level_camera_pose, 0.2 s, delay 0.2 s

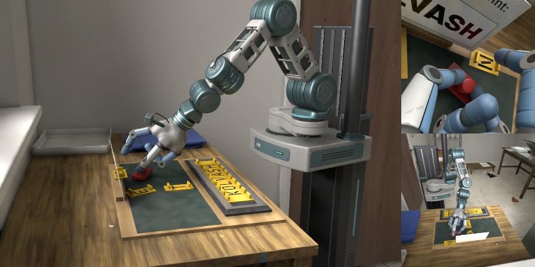R -156 378 1172, -65 76 9, 13 0 99, 16, tips 0 -19 159, 62 0 158, 0 17 159, 24 0 98. Camera 425, 0 24 97, 100 -1 0
R461595543435576509513500599016t500500500i500500500m500500500r500500500

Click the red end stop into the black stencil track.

R469588550439576522534500594001t500511495m500483492
